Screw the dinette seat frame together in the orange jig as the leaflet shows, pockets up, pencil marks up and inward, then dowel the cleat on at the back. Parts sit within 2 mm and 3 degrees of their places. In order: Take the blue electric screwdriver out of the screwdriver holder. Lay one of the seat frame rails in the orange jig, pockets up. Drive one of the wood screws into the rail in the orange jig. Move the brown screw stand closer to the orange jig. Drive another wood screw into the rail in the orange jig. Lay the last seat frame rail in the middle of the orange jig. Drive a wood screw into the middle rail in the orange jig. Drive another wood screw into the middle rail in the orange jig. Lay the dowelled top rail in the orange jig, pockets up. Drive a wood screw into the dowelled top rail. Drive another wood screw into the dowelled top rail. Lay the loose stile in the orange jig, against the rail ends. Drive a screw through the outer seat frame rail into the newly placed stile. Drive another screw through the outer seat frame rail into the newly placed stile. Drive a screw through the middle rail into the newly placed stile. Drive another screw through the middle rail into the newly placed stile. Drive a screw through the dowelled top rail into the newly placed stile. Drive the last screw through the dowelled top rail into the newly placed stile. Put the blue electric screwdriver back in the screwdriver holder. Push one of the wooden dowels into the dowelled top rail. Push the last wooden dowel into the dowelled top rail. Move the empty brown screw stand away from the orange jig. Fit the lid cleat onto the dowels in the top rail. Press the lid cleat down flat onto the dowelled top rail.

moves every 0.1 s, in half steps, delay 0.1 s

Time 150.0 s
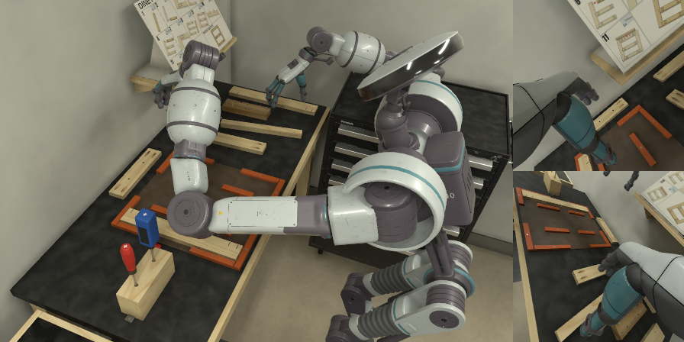C542 R538746625499600500409500459105t522495653i530620655m506621654e668720632 L441711552500600499580500440104t522504653i530380655m506379654e466719440

R497536520502484499500t500511500i500490500m500489500 L450500373499546498500t499489500i500510500m500511500
R498522513t500511500i500490500m500489500 L454498368499540498500t500489500i500510500m500511500
Rt500511500i500489500m500489500 L461498368499534498500t500489500i500511500m500511500
Rt500504500i500498500m500499500 L468496365502524499500t500497500i500501500m500501500
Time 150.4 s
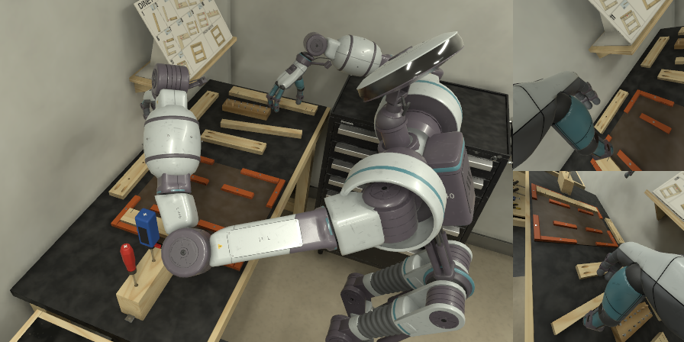C542 R538751628499600500412500453078t522509653i530607655m506607654e668721633 L432711526499600499559500419078t521491653i530393655m506393654e467723414

Rt500515500i500492500m500496500 L474496363t501487500i500507500m500504500
Rt499500500i500499500 L484496361499496498500t500501500i500502500e527498382
Rt500501500m500499500 L493496362497486499500t500498500i500504500m500505500
Ri500501500m500498500 L502494363499474498500t500494500i500505500m500503500
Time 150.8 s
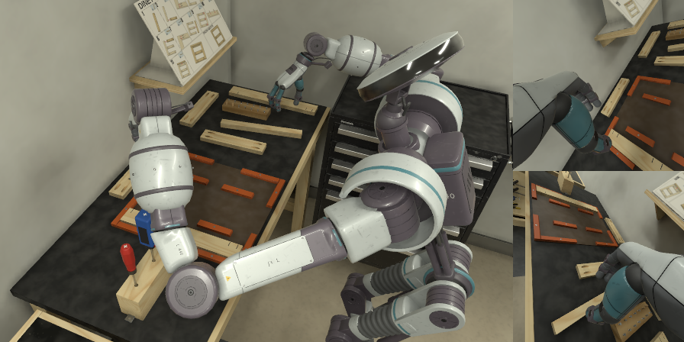C542 R538751628499600501412500453069t521514653i530603655m506604654e668721633 L429710497499600500559501419069t522487654i530398655m506397654e473723390

R500500500 L508496363499466498500t501479498i500513499m500506499
L512494362499458498500t500500499i500500499m500501500
L515496365497454499500t499507500i500496500
L518500379497454499500
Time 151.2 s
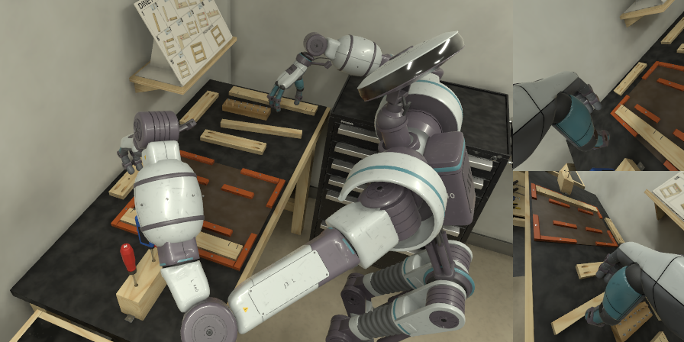C542 R538751628499600501412500453069t521514653i530603655m506603655e668720633 L432709466499600501581501442063t521483653i530400654m506399654e485721366

L518506396499458498500
L512524421499466498500
L509544443497474499500
L505568466497486499500
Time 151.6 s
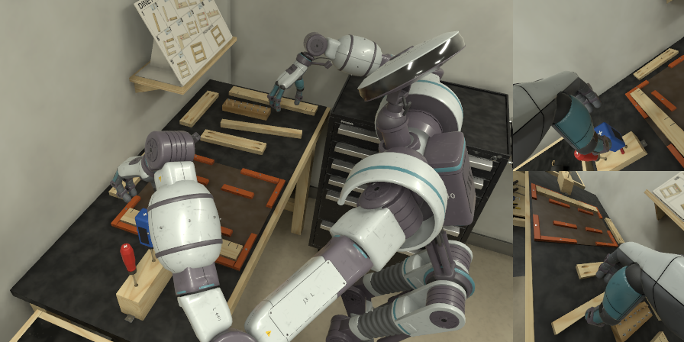C542 R538751628499600501412500453069t521514653i530603655m506603655e668720633 L434714452500600501592500460066t521485653i530399655m506399654e496718350

L501580485498494501500
L501574496
L499554498500498500500
L499528498
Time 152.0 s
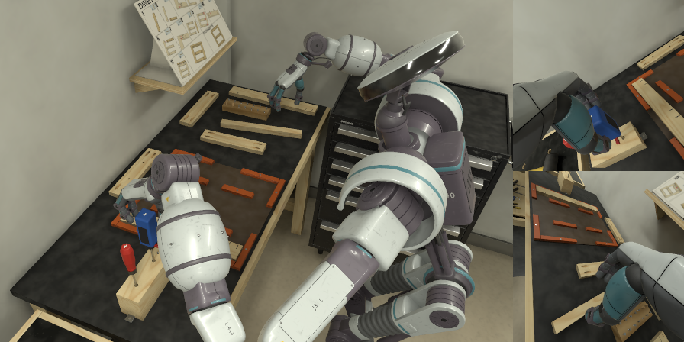C542 R538751629500600500412500453069t521514653i530603655m506603655e668720633 L435729450500600500593500464066t521485653i530399655m506399654e503720343

hold
L499502496
hold
hold
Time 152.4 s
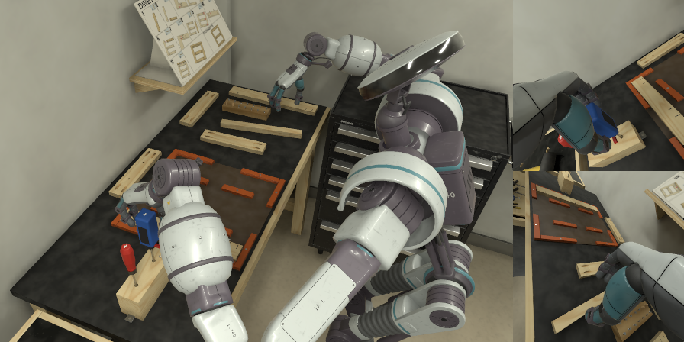C542 R538751629500600501412500453069t521514653i530603655m506603655e668720633 L435729450500600500593500464066t521485653i530399655m506399654e503721343

hold
hold
R495496493
hold
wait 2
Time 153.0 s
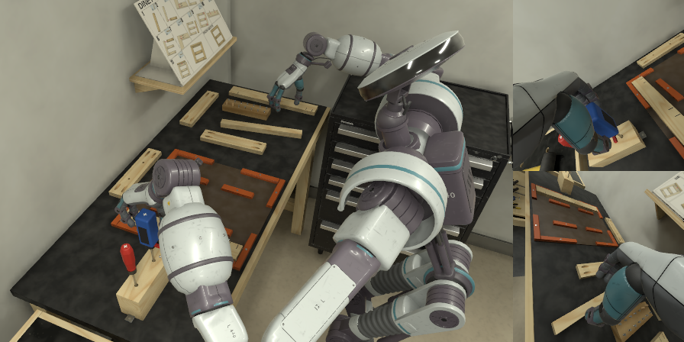C542 R537751628500600501412500453069t521514653i530603655m506603655e667719633 L435729450500600500593500464066t521485653i530399655m506399654e503721343

L497518499t501496500i500503500m500503500e504496494
L497536497500502500500t501494500i500505500m500505500
L497546497i500505500m500505500
L497546499502502499500t500496500i500505500m500505500
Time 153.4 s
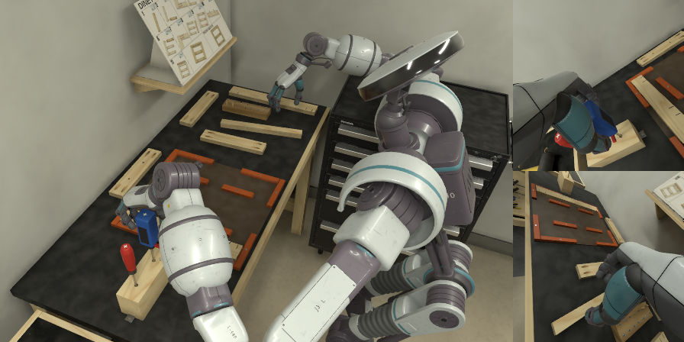C542 R537751628500600501412500453069t521514653i530603655m506603655e667720633 L434735449500600500593500463057t522481653i530403655m506403654e505720341

L498544501i500502500m500501500
L497536499t501487498i500509499m500504499
L499522498t500499500i500501500m500501500
Lt500494499i500505499m500503499
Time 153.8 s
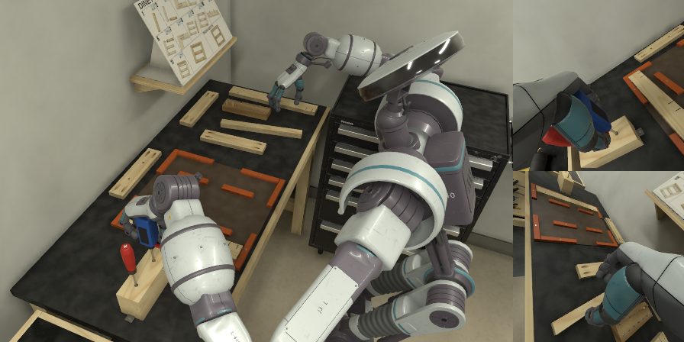C542 R537751628500600501412500453069t521514653i530603655m506603655e667720633 L434742449500600500593500463045t522474653i530409654m506406654e507722340

Lt499505501i500497501m500500501
L497502499i500498500
Lt500501500i500500501m500500501
Lt500495500i500505500m500504500
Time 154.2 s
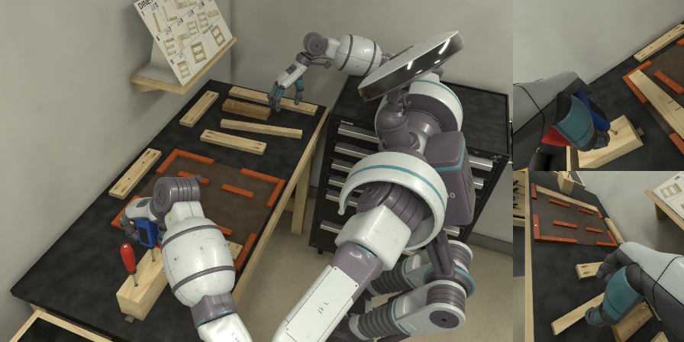C542 R537751628500600501412500453069t521514653i530603655m506603655e667720633 L434742449500600500593500463048t521476653i530408655m506407655e507722340

L499502498m500506500
Li500506500m500506500
Lt500501500i500501500m500505500
Lt500495499i500505499m500502499
